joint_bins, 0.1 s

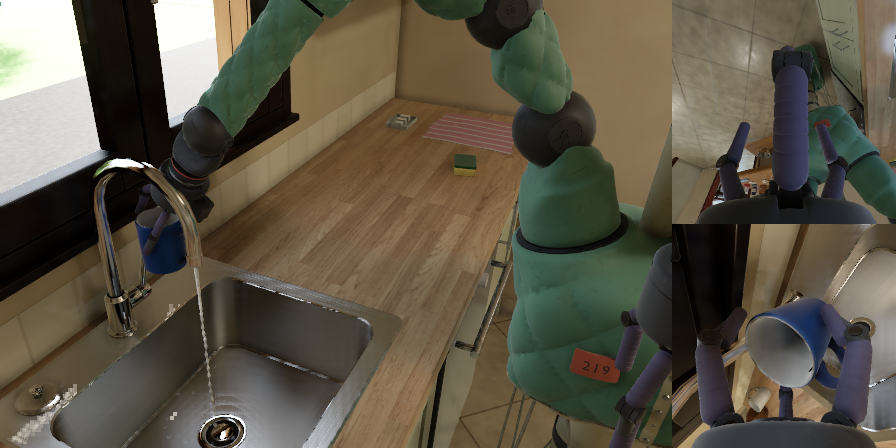R joints 64 12 26 86 -71 20 -55, 254 -777 1101, 2 -53 -85, -79 52 -34, 88. L joints -29 32 4 95 -20 61 41, 495 -29 1252, 0 0 -100, 0 -100 0, 102. Torso joints 416. Camera 901 -133 1611, -79 -37 -49, -43 90 2

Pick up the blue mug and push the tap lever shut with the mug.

128 129 126 128 130 128 125 138 128 128 128 128 128 128 128 255 128
